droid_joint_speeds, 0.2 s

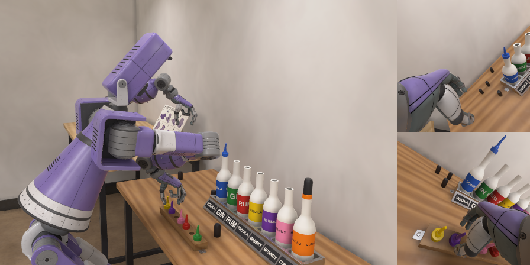R joints 112 -1 -116 124 -133 104 -35, 331 53 80, 0 0 -100, 97 -25 0, 44, tips 15 17 124, 23 76 126, 6 76 125, -10 41 66. L joints 119 75 -63 113 85 -81 25, 496 299 364, 0 0 -100, -97 24 0, 52, tips 15 -13 125, 24 -80 125, 6 -80 126, -10 -40 66. Torso joints 382. Base. Camera -205 -1298 703, 43 88 -22, 90 -43 2

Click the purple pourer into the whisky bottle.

[-0.17, -0.05, -0.24, -0.20, -0.22, -0.15, 0.04, 0.63, 0.000, 0.010, 0.000, 0.000, -0.019, 0.000, 0.000, -0.014, 0.000, 0.000, 0.000, 0.000, 0.00, 0.00, 0.00, 0.00, 0.00, 0.00, 0.00, 0.46, 0.000, 0.000, 0.000, 0.000, 0.000, 0.000, 0.000, 0.000, 0.000, 0.000, 0.000, 0.000, 0.000, 0.000, 0.000, 0.00]
